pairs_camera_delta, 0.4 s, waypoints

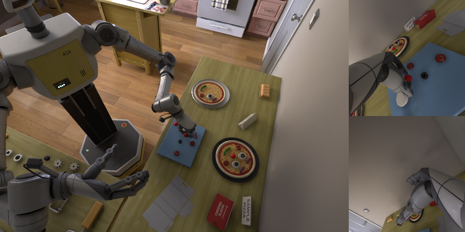R -123 119 501, 66 -52 54, 74 55 -37, 104, tips 9 -10 133, 25 112 135, 7 113 135, -11 113 131. L 66 106 1057, 2 55 83, -84 -44 31, 9, tips 17 -33 122, 18 -69 124, 7 -47 71, -11 -44 64. Camera 1831, 0 -54 -84

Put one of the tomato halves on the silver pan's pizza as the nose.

R: position x=+0 y=+0 z=+0 | L: position x=+0 y=-5 z=-8 rotation rx=+0.1 ry=+0.0 rz=+0.0 grip=-9 thumb thumb_x=+0 thumb_y=-4 thumb_z=-1 index index_x=+1 index_y=+4 index_z=-1 middle middle_x=+0 middle_y=-1 middle_z=-2 ring ring_x=+0 ring_y=-1 ring_z=-2
